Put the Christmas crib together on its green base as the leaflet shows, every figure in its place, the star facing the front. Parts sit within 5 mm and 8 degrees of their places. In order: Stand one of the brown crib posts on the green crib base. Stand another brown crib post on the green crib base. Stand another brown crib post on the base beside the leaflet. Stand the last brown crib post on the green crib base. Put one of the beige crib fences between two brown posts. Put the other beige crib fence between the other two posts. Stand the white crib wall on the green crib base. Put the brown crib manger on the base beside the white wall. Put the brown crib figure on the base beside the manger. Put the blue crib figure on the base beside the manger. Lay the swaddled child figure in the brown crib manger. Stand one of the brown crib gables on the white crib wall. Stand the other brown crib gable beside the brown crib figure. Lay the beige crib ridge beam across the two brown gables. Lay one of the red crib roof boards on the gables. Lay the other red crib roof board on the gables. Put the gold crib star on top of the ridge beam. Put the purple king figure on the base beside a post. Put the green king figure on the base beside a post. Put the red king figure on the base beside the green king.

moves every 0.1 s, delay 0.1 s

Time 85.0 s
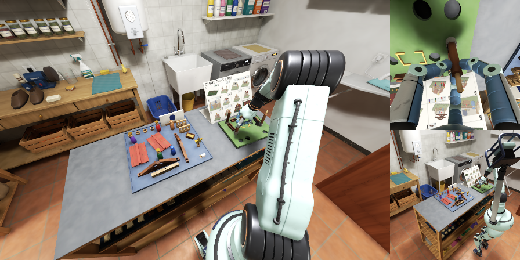C547 R571641398478596515404476512013t500486646i514508646m489507646e560532321

Rt500501500i499499500m501500500
Rt500498500i502501500m498501500
Rt500496500i503501500m497502500
Rt500496500i503501499m496502500
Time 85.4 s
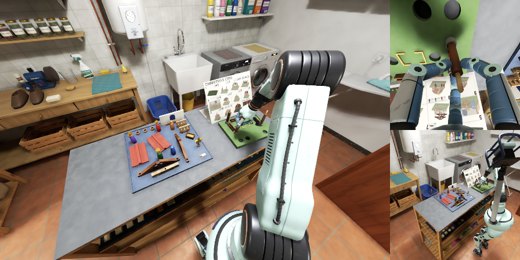C547 R571641398478596515404476512017t500484646i516510646m488508646e560532321

hold
Rt500497500i501500500m497501500
Rm497501500
R500494500i500500501
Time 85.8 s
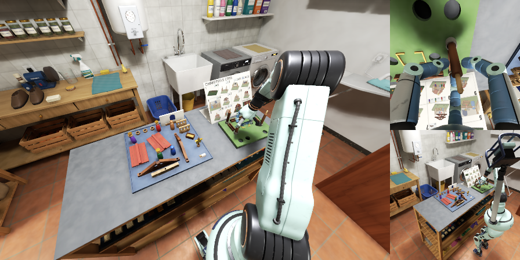C547 R571641398478596515404476512024t500480646i518510646m484510646e560532321

R500482500m498501501
R500469500t500499501
R500456500
R500452500i500501500
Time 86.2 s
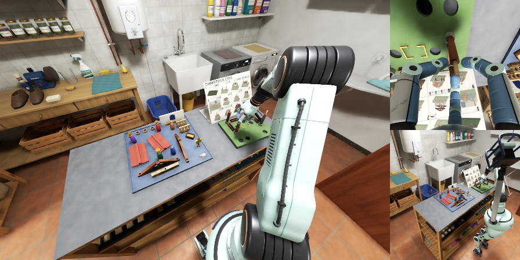C547 R571631398478596516404476512027t500479647i518510647m482511647e559529318

R500461500
R499475500
R499488501
hold
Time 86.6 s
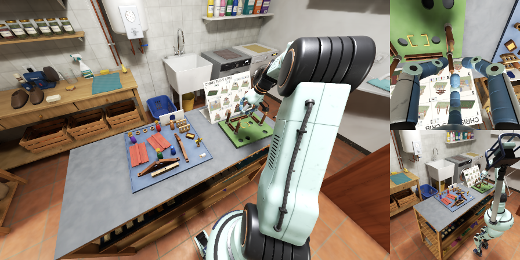C547 R571616398479596516404477512027t500478647i518511647m481511647e558524312

R500501500
hold
B500499500
B500495499
B500488499
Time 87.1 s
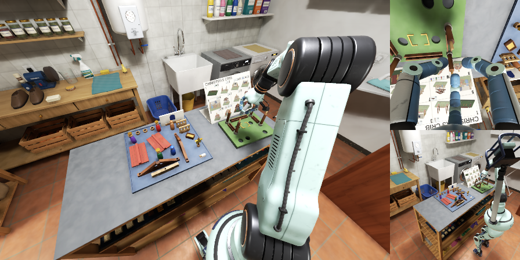C547 R571616398478596515404476512027t500478647i518511647m481511647e558524312

B500481498
B500475498
B500471497
B500468497
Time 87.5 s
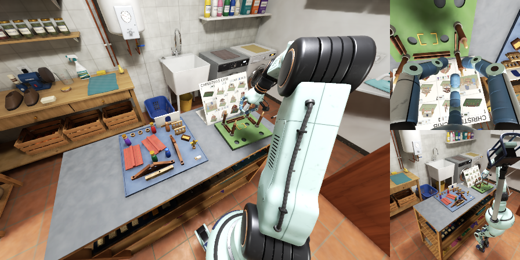C547 R571616398478596515404476512027t500478647i518511647m481511647e556524311

B500467497
B500467497
B500468496
B500470497
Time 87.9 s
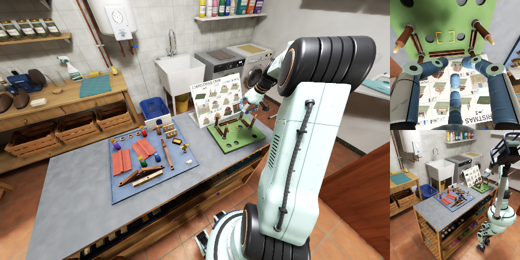C547 R571616398478596515404476512027t500478647i518511647m481511647e556524311

B500475498
B500480498
B500486498
B500493499
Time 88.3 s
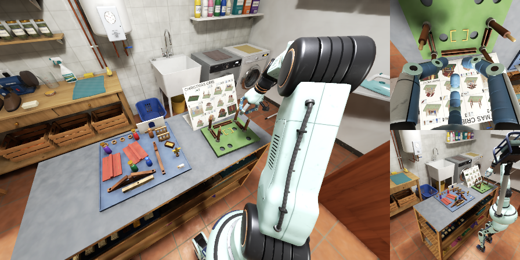C547 R571616398478596515404476512027t500478647i518511647m481511647e556524311

hold
hold
hold
hold
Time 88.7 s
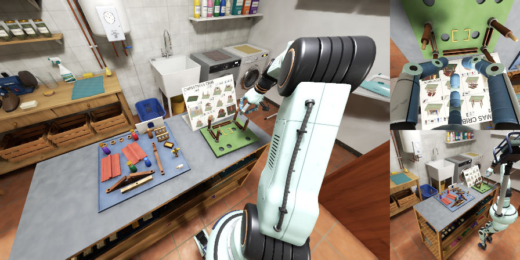C547 R571616398478596515404476512027t500478647i518511647m481511647e558524312

hold
R488502499499503500500t500499500i501500500m499500500
R474505498498505500500
R461508497497508499500
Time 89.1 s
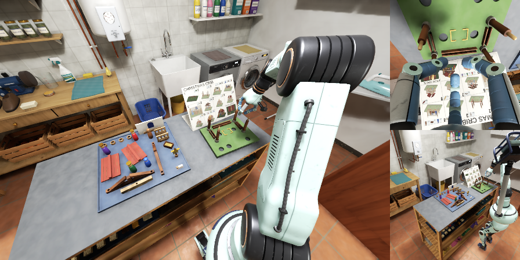C547 R567617397479597515404476515028t500478647i519511647m481511647e556524312

R451510497496511499500
R444511496496512499500
R443512496495513499500
R442513495495513499500
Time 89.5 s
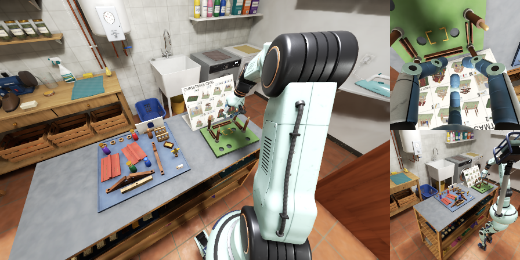C547 R546621396483598512407480532029t500477647i519511647m481511647e548523310

R442512496496513499500
R442512496496513499500
R441512496496513499500
R441512496496513499500
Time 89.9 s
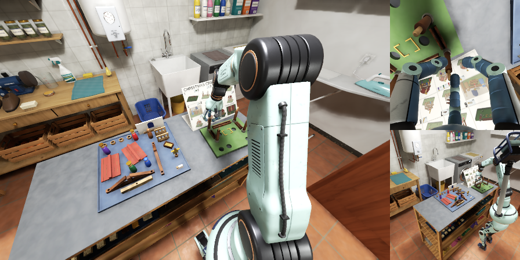C547 R520627394488599508415485551029t500477647i519511647m481511647e538524312

R441512495497513499500
R441513495497513499500
R442512496497513498500
R441512496497514498500
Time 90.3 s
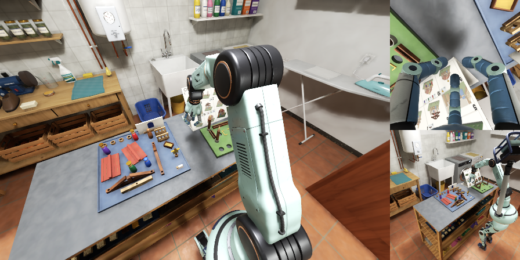C547 R495632391492600505427491567029t500477647i519511647m481511647e527529315

R441513496497514499500
R442512496497513499500
R443512496497513498500
R444513496498513498500
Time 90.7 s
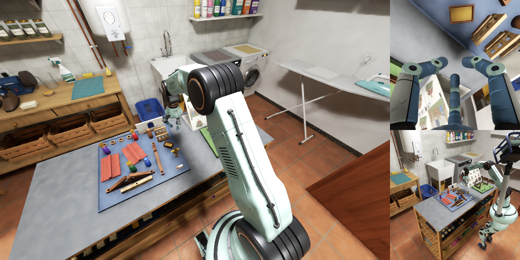C547 R469638389497600502442497581029t500477647i519511647m481511647e513538320

R448514496498511498500
R464517497499508499500
R482520499500504500500
R495513500
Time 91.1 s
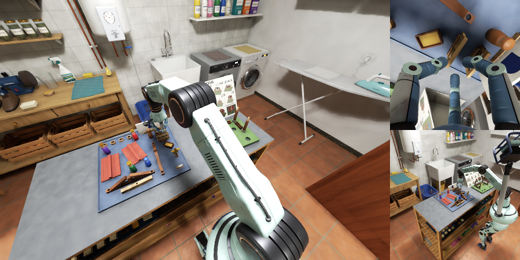C547 R451644388501600499455501589029t500477647i519511647m481511647e501552323

hold
hold
hold
R500508499500501500500
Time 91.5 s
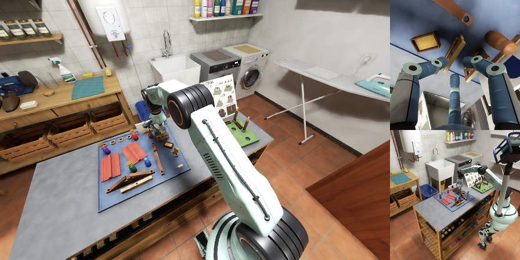C547 R450647388500600500455500589029t500477647i519511647m481511647e499554324

R499516499
R499518500
R500515500
R500508500
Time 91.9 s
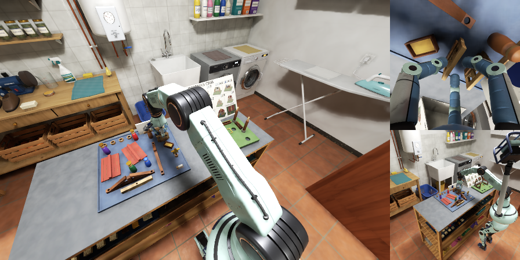C547 R450653388500600499456501590029t500477647i519511647m481511647e498556325

R500502500
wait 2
Rt500506500i495497500m505497500
hold
Rt500506500i495497500m505497500
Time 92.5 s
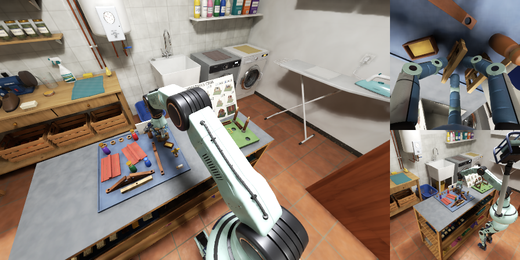C547 R450654388500600500456500590028t500478647i519511647m481511647e498557325

Rt500506500i495497500m505497500
Rt500506500i495497500m505497500
Ri495497500m505497500
Rt500500499i499499499m506496499
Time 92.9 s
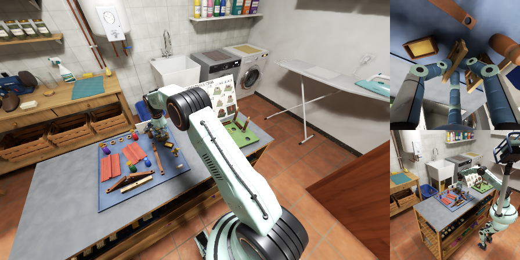C547 R450654388500600500456500590014t500486647i513508647m487508647e498557325

Rm507496499
Ri501500499m507495499
Rt500506498i496497498m503497497
Rt500510496i492495496m505495495
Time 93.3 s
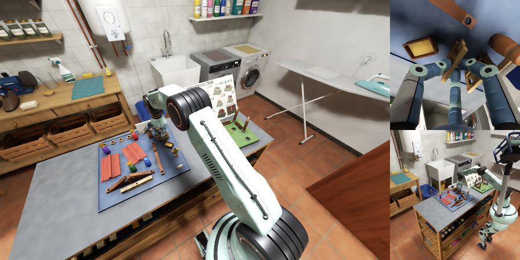C547 R450654388500600500456500590010t500484647i511507647m493506648e498557325

Rt500512495i489494495m507493494
R500499500i492494496
R500492500t500509496i495494497
R500485500m506492495
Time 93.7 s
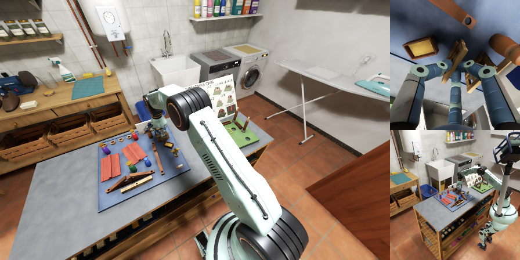C547 R450654388500600499456500590005t500487647i507506645m494506646e498557325

R500480500i495493497m506491495
R500480500
R500488500
hold
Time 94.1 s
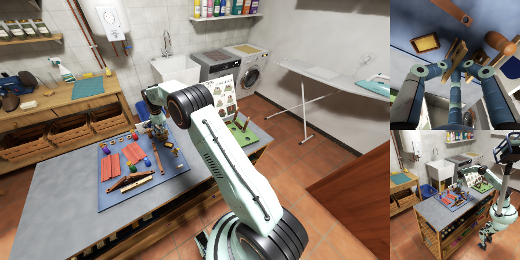C547 R450647388500600500456500590005t500486647i507506646m493505646e499553323

Ri496493496m506491495
hold
R500497500
R500485500t500510495i497493497m505492496
